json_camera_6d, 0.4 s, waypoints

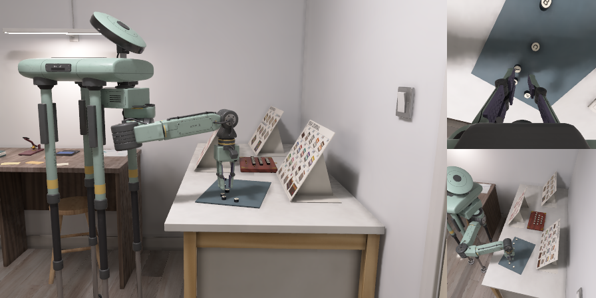R 10 130 1461, -1 98 19, 93 -6 36, 25. Base. Camera 462, 1 -98 -19
{"arm": {"position": [0.010, 0.130, 1.461], "rotation": [-0.363, -0.181, 0.914, 0.932, -0.062, 0.357], "gripper": 0.025}, "base": [0.000, 0.000, 0.000]}

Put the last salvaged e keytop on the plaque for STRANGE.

{"arm": {"position": [0.003, 0.147, 1.437], "rotation": [-0.385, -0.172, 0.907, 0.923, -0.062, 0.380], "gripper": 0.025}, "base": [0.000, 0.000, 0.000]}
